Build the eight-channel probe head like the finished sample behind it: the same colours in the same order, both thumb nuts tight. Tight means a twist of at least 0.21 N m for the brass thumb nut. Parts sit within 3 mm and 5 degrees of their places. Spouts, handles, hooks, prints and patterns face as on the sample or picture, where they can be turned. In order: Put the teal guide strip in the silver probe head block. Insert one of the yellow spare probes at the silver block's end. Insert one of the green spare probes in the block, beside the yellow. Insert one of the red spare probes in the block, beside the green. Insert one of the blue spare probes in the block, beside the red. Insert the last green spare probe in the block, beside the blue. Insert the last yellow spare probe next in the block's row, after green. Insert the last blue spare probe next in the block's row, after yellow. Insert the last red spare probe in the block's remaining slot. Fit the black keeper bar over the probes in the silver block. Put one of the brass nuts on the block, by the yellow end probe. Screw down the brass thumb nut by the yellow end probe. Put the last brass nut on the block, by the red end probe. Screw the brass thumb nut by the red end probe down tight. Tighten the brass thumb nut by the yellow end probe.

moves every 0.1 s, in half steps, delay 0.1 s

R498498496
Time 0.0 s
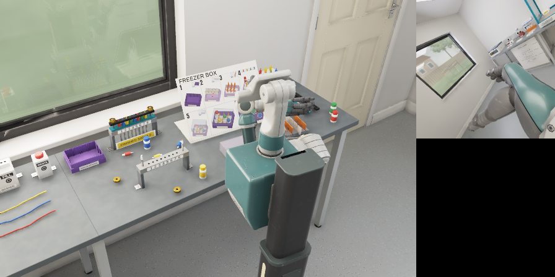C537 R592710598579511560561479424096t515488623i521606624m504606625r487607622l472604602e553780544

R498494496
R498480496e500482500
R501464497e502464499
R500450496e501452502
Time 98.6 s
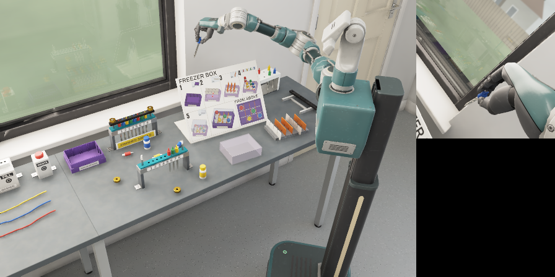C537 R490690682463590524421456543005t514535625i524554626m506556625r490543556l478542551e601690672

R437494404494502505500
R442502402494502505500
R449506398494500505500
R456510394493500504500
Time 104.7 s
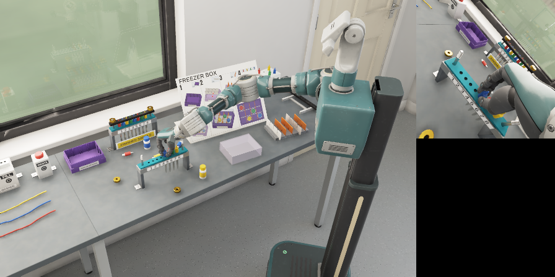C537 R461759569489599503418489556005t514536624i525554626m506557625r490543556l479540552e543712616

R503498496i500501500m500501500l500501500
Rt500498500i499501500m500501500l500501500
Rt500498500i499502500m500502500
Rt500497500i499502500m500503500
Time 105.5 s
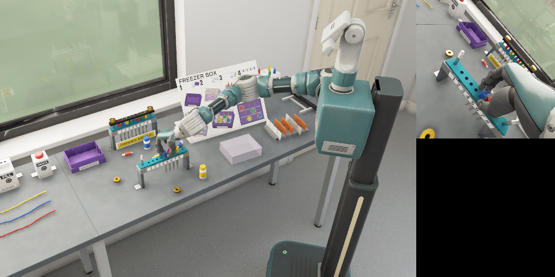C537 R461759568489599503418490556026t515527624i525569626m506568625r490541560l478540555e543712616

Ri499497500m500498501r500500502l500500502
Rr500500502
R502490499r500500502l501500502
R502474499r500500502
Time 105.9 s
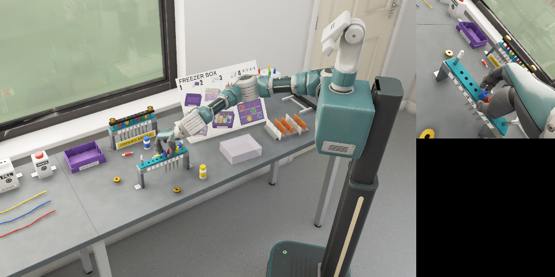C537 R461758569489599503418490556025t515527624i523567626m506567626r490541563l478540557e543712616

R502446499r500500502
R501418497l500500501e490454503
R504398507r500500502
R508390523r500499501l500499501
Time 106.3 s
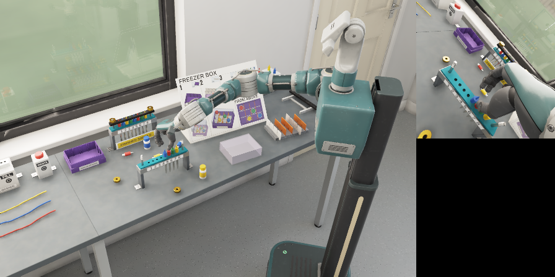C537 R461743569489599503418489556025t515527624i523567626m506567626r490541565l478540559e542704618

R513396543
R517406563501500502500
R524422580500500504500e529466568
R526434590501498511500e544476585
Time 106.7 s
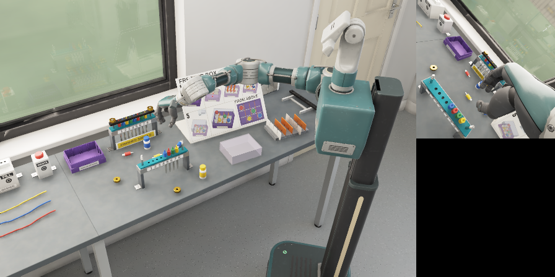C537 R464724582488599503418488556025t515527624i523567626m506567626r490540566l478539559e546695628

R532446596502498517500e553486590
R534454600504498525500e567498594
R535458599506498529500e574504590
R536462601506498529500e579506583
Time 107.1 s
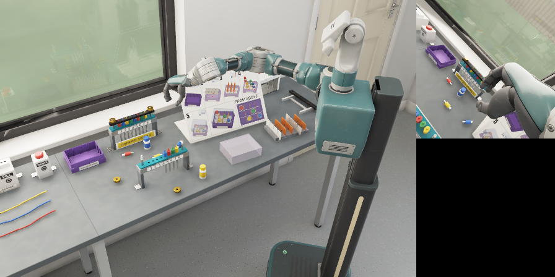C537 R470713603472596505420473554025t515527624i523567626m506567626r490540566l478539559e559693647

R538466600508500525500e583506577
R538464600511500521500e585498568
R540466599511500512500e586494561
R541466600509500504500e583488552
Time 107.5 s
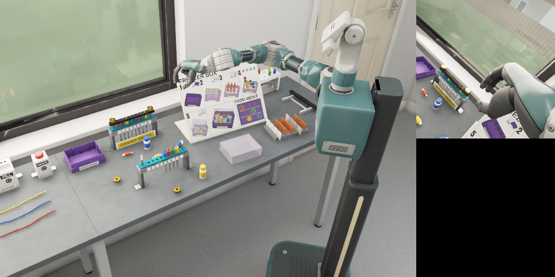C537 R477706625458590511425458551025t515527624i523567626m506567626r490540566l478539559e576693662

R543472600509500500500e581492543
R545474600510500497500e584486540
R549480599509500495500
R552480599509500495500
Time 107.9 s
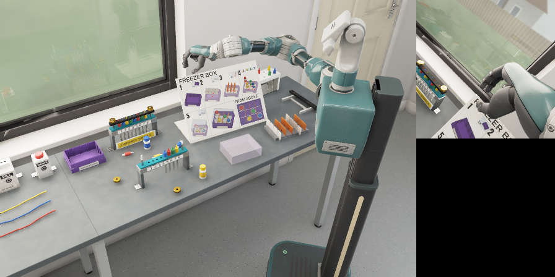C537 R486701646459590517424456548025t515527624i523567626m506567626r490540566l478539559e593691670

R555484598509500495500
R559490596509500495500
R562494594509498495500
R566498592508498494500
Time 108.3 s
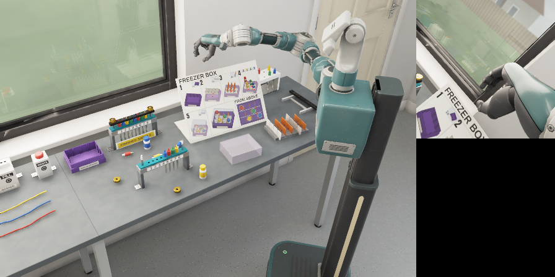C537 R498699667462590522422456545025t515527624i523567626m506567626r490540566l478539559e611690674

R570502587508500494500
R571506585508500494500
R575510583508500494500
R578514581506500495500
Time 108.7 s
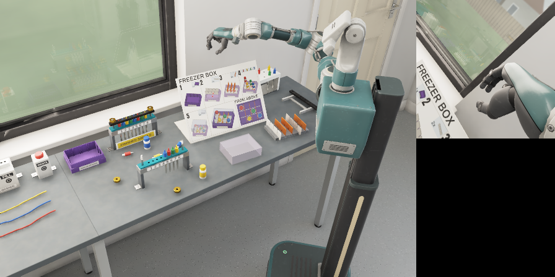C537 R513700686466590526420457542025t515527624i523567626m506567626r490540566l478539559e629689675

R581518577505500493500
R582524575505500493500
R582526572505500493500
R583528569505500493500e572492478
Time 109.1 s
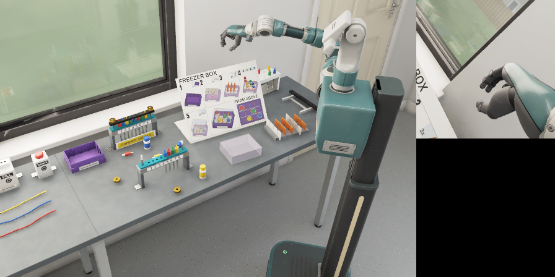C537 R530705703470591530418460541025t515527624i523567626m506567626r490540566l478539559e646687671

R585530568502500490500e561500479
R586532566495500487500e546498481
R586534566486498482500
R588536565481498481500
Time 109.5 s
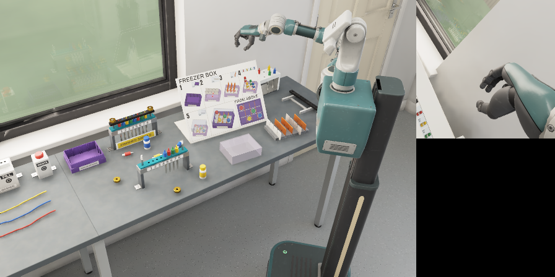C537 R548712717478594527414469541025t515527624i523567626m506567626r490540566l478539559e657686667

R588538565477498482500
R587540563476498483500
R585544560477498487500
R585552555481498490500
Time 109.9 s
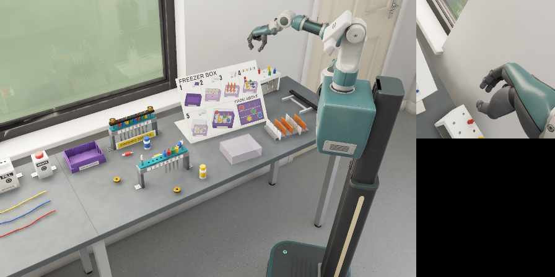C537 R566721730489599510411485544025t515527624i523567626m506567626r490540566l478539559e659686666

R580562551487498493500
R575572544
R561582536499500498500
R547592525499500498500
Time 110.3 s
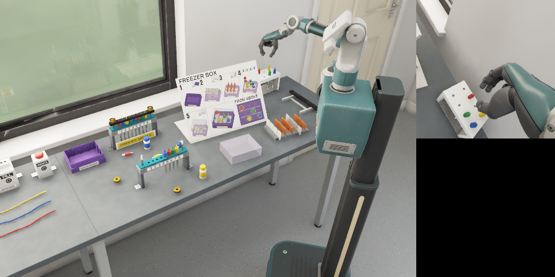C537 R582736740492600504411491544025t515527624i523567626m506567626r490540566l478539559e661687665

R528584515
R512564505
R502536499
R501514497
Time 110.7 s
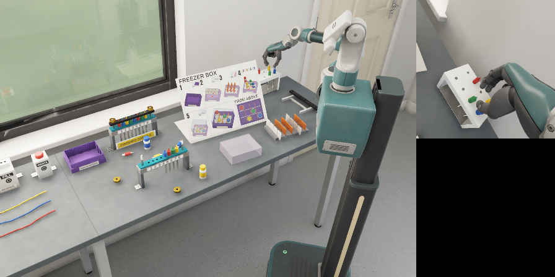C537 R586750742492600504410491543025t515527624i523567626m506567626r490540566l478539559e659689666

hold
hold
R500498496
R499504494
R499514494
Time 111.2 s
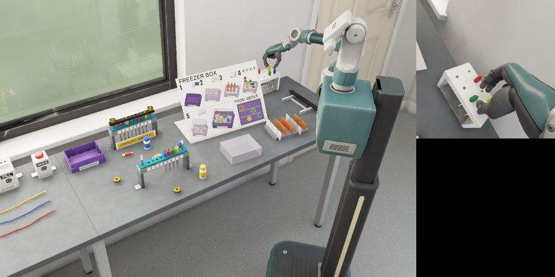C537 R586751742492600504410491543025t515527624i523567626m506567626r490540566l478539559e659689666

R499524494
R498530496
R498530496
R498526496
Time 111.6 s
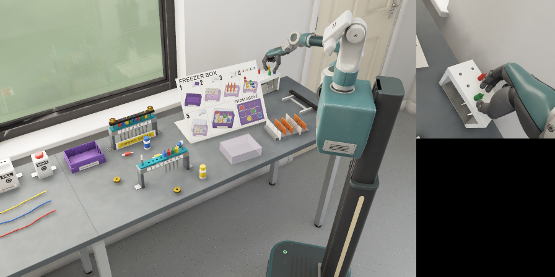C537 R586757742492600504410491543025t515527624i523567626m506567626r490540566l478539559e658690667

R500518496
hold
R501500497
hold
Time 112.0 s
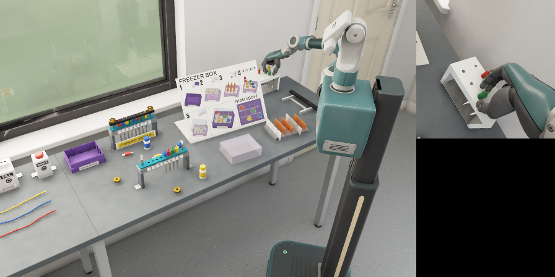C537 R586760742492600504410491543025t515527624i523567626m506567626r490540566l478539559e658690667

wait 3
R500498496
R497498495
hold
R500496496
hold
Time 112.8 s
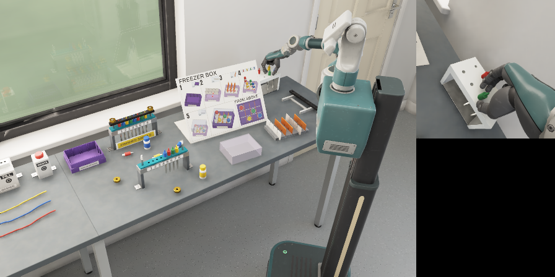C537 R585759742492600504410491543025t515527624i523567626m506567626r490540566l478539559e657690667

Rt500502500i500497500m500497500
Rt500504500i500494500m500494500
hold
Rt500504501i500494500m500494500
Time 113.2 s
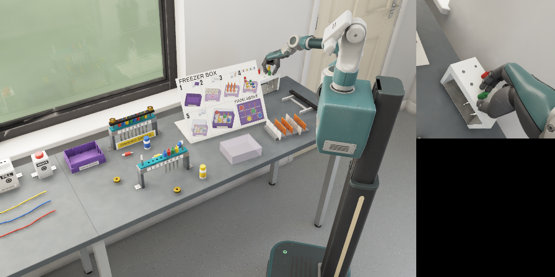C537 R585759742492600504410491543017t515530624i523562626m506562626r490540566l478539559e658690667

Rt500503501i500494500m500494500
Rt500504500i500494500m500494500
Rt500506500i500494500m500494500
Rt500502499i500494499m500499499
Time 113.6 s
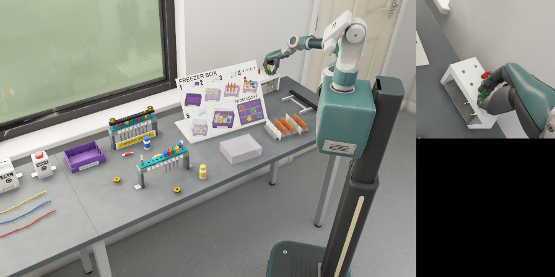C537 R585759742492600504410491543008t515533625i524555626m506557626r490540566l478539559e658690667

Rt500506498i500498499m500497498
Rt501510496i499497498m500495496r500501498l500500498
R501496497t501512496m500494497r500500497l501500497
R501480497t501511497i499496498
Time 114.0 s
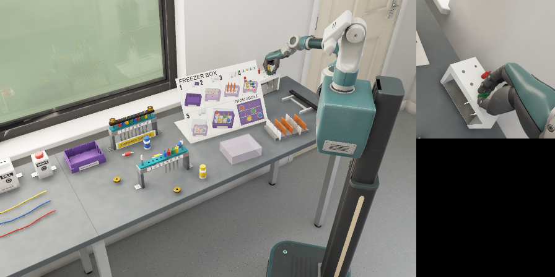C537 R585759742492600504410491543006t515535624i524554625m507556625r490540564l479539558e658690667

R501460497r500500497l501501497e504502498
R498434496m499493497r500500497e509500495
R498414496l500501498
R500404496r500500497l500500498
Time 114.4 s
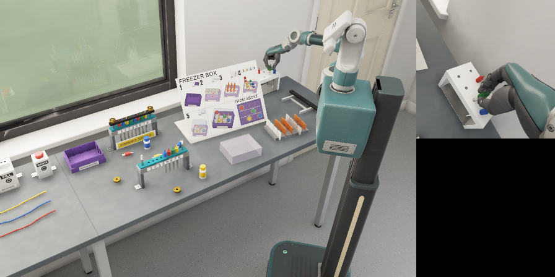C537 R585747742492600504410491544005t515535624i524554625m506556625r491540561l479540555e660689666

R500402496
R486398491i499497499r500501497l500501498
R470396486
R446404474502500499500
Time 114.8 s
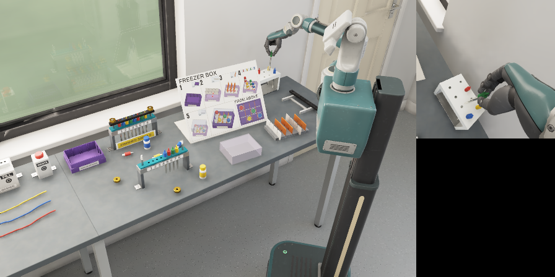C537 R583727741492600504410491544006t515535624i524554625m506556625r491541558l479541552e660687666

R428416465503500501500t500510497r499501499l500501499
R414432457508500503500
R408444453512502505500
R404454449518502509500r500501499l500500499
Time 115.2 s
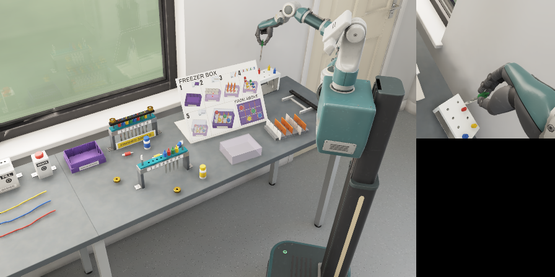C537 R566712733491599509411488544006t515535624i524554625m506556625r490542557l478542551e654686668

R404458446523502513500
R404462442524502517500
R406462441524500519500
R406464441519500519500
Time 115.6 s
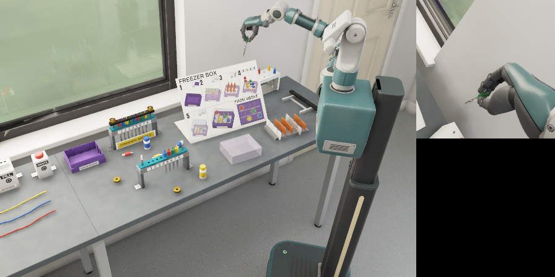C537 R546704723481595525414472542006t515535624i524554625m506556625r490542556l478542551e650686670

R406464441515500519500
R407466438508500516500
R409466437504500512500
R410466434498502510500
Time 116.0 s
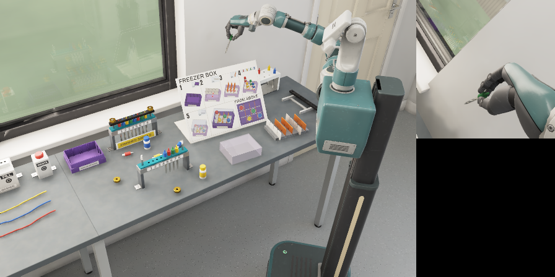C537 R526697711471590531417460539006t515535624i524554625m506556625r490542556l478542551e638688673

R410470432497502506500
R413472428495500507500
R416476424495500507500
R420480420495500507500
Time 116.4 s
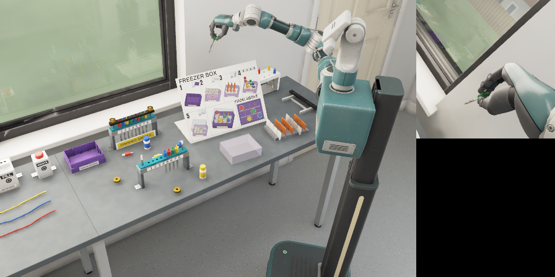C537 R507691697466590528420457542006t515535624i524554625m506556625r490542556l478542551e620690675

R423482416494500505500
R425486413494500505500
R428490409494500505500
R434496403494502505500
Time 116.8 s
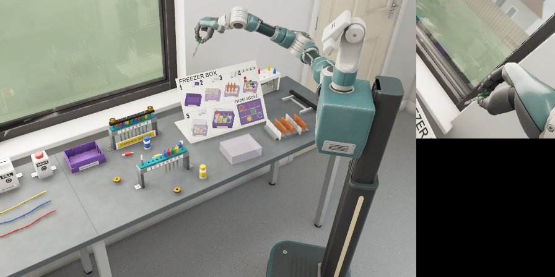C537 R490689679463590524421456544006t515535624i524554625m506556625r490542556l478542551e601692672

R439500401494502505500
R445506398494500505500e438480480
R448510396494500505500e442480479
R455510395493500504500e439490473
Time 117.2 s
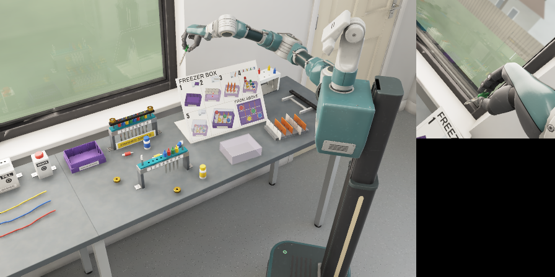C537 R479690661461590521423456546006t515535624i524554625m506556625r490542556l478542551e590691669

R457516392493500504500t499510497r500501500
R462518391493500504500
R465524390492500502500
R470526390491500500500t500510497e440506459
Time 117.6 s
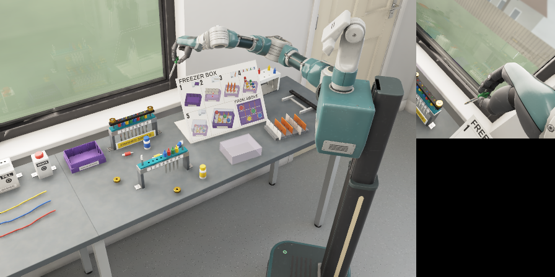C537 R470693639459590516424456549005t515535624i524554625m506556625r490543556l478542551e577691662

R472528390492500497500
R477528390491500491500
R477530390491500482500
R477532390492502475500
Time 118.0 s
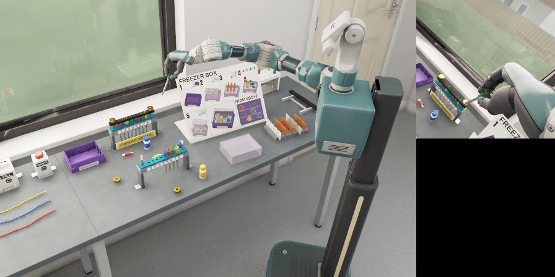C537 R463700614464593510422465552005t515535624i524554625m506556625r490543556l478542551e560692648

R479532389492502472500e430486417
R480534388494502471500
R483534389497502472500
R485538388500502478500
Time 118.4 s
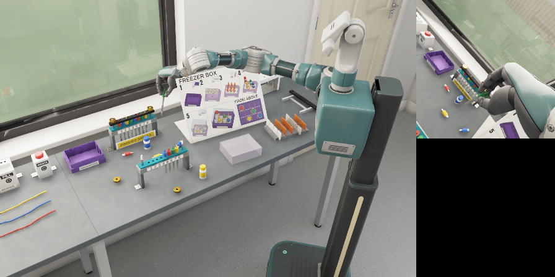C537 R459708591484599506418484554005t515535624i524554625m506556625r490543556l478542551e546690630

R488538389501502484500
R489544396e467504416
R492546407e479514430
R496544439e487520453
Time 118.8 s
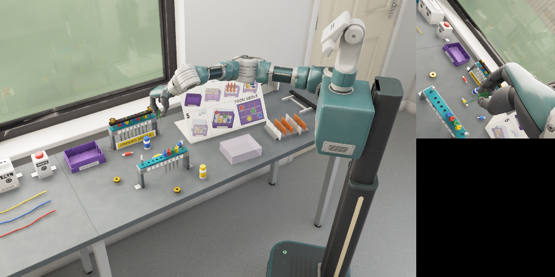C537 R457716572492599506417490555005t515535624i524554625m506556625r490543556l478542551e540690615

R500540469e494522476
R500524491
R503508496
hold
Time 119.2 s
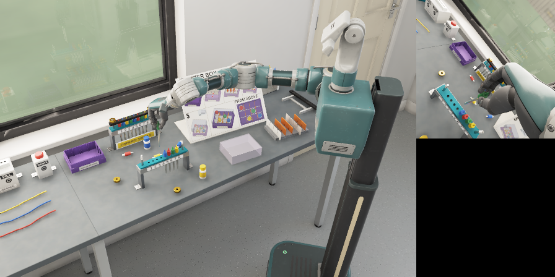C537 R456723566491599506417489555005t515535624i524554625m506556625r490543556l478542551e538694609

hold
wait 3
R504500500
hold
hold
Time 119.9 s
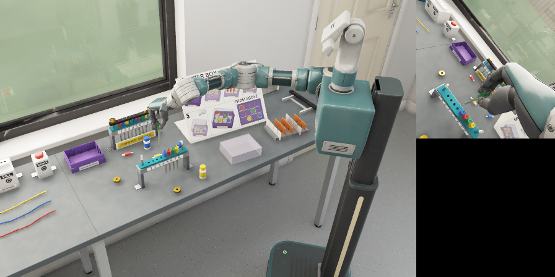C537 R457723566491599506417489555005t515535624i524554625m506556625r490543556l478542551e539694609

hold
Rl501499502
hold
hold
Rl501499501
hold
Rl501499501
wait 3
R501514497498500496500
R501530497497500495500
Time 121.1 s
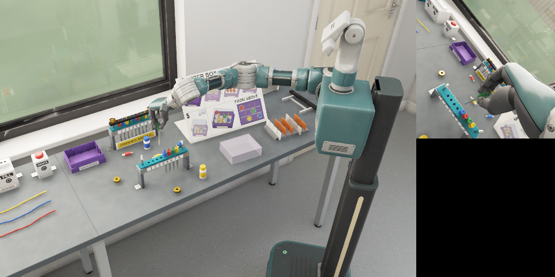C537 R457724566492600506417490555005t515535624i524554625m506556625r490543557l479539553e539694609

R499550498495500496500
R500558500496500497500
R503552501
R502538499
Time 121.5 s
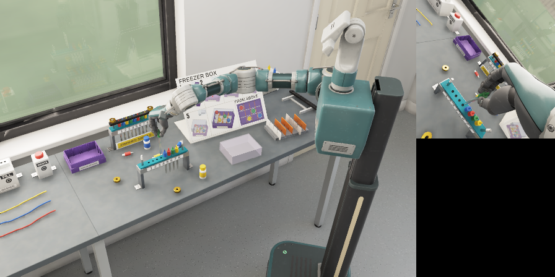C537 R457735566495600503417494555005t515535624i524554625m506556625r490543557l479539553e539700610

R503538496500500500500
R503550496e504524498
R501562497e504524498
R502568499
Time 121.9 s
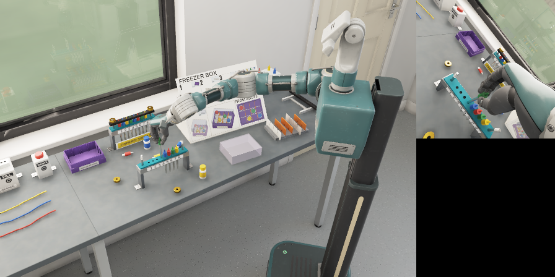C537 R457745566495600503417494555005t515535624i524554625m506556625r490543557l479539553e540705610

R502568499
R504562498
R503546496
R503528496
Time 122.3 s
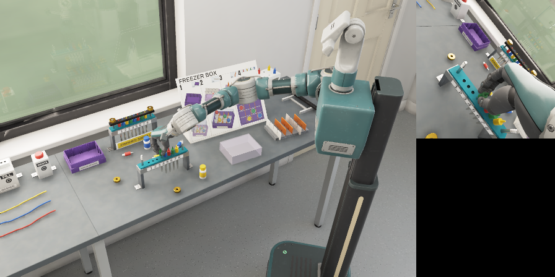C537 R457757566495600503417494555005t515535624i524554625m506556625r490543557l479539553e541711609

R503512496
hold
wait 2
Rt500505499i500498500m500496499l500499501
Rt500499500i500499500m500499500l500500501
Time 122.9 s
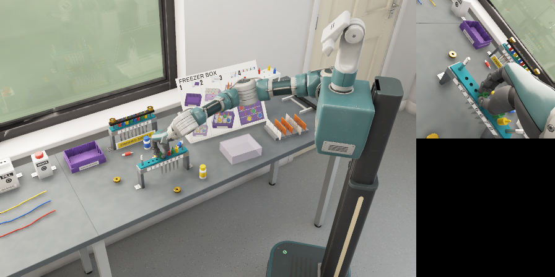C537 R457759566495600503417494555005t515535624i524554625m506557625r490543557l479539553e541712609

Ri500501500m500501500l500501500
Rt500498500i500502500m500501500l500501500
Rt500498500i500503500m500502500
Rt500497500i500503500m500502500
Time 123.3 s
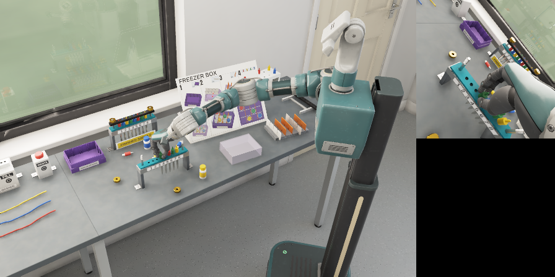C537 R457759566495600503417494555009t515533624i524556625m506559626r490543556l479540553e541712609

Rt500493500i500510500m500509499r500498503l500500502
Rt500495500m500509499r500499504l501498503
Rm500507499r500498506l501498503
Rm500501500l501499503
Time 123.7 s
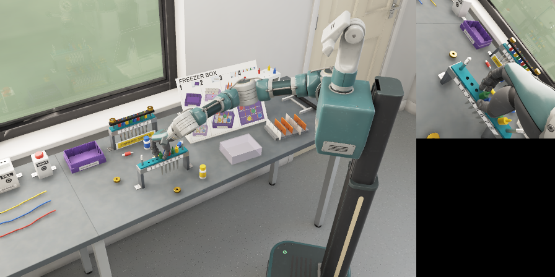C537 R457759566495600503417494555024t515527624i524565625m506567625r490542560l479539555e541712609

Rr500500503
Rr500500502
Rr500500502l500500501
hold
R502488499r500500502l500501501
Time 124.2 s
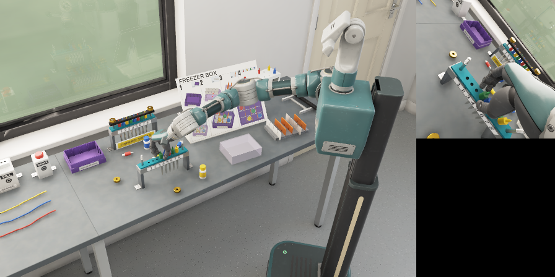C537 R457759566495600503417494555025t515527624i524566625m506567625r490541564l479538558e541712609

R502474499r500499501
R502446499r500499501l500501501
R502418499e490456503
R505396506
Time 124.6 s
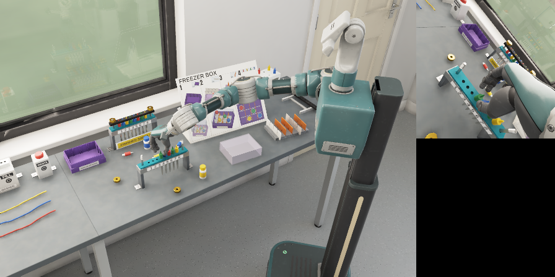C537 R457752566495600503417494555025t515527624i524566625m506567625r490540566l479539559e541710609

R511390521
R518398540
R524408560
R532422576501498506500e524466576
